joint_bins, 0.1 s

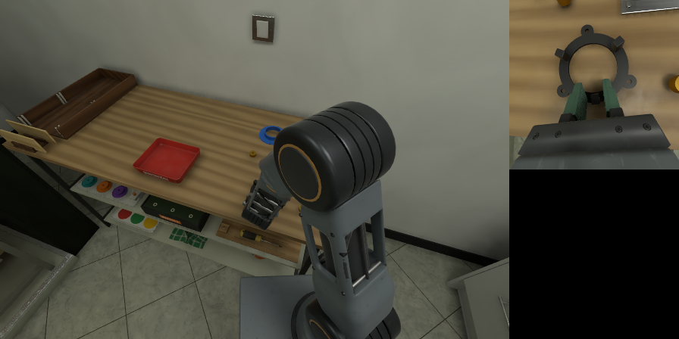R joints -31 21 143 -119 31 -22, 415 115 26, 64 -14 -75, -22 -98 0, 28. Torso joints 477. Base. Head -2 50. Camera 17 164 661, 64 -2 -77, -4 -100 0

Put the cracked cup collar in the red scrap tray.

128 126 128 131 127 125 76 128 128 128 128 128 128
